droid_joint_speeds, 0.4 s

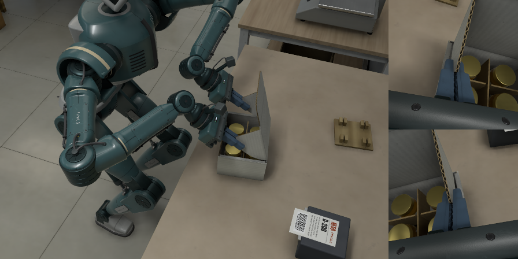R joints 83 63 -79 128 -136 66 63, 521 -206 134, 80 14 -58, 17 -99 -1, 2. L joints 114 -2 -108 102 -118 91 120, 486 -45 133, 79 18 -59, 23 -97 1, 2. Torso joints 246. Base. Camera 688 -973 1001, -26 64 -72, 92 38 1

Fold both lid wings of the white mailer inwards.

[-0.35, 0.15, -0.05, 0.21, -0.86, -0.25, 0.42, 0.97, -0.03, -0.21, -0.24, 0.12, -0.34, 0.21, 0.38, 0.97, 0.001, 0.000, 0.000, 0.000]
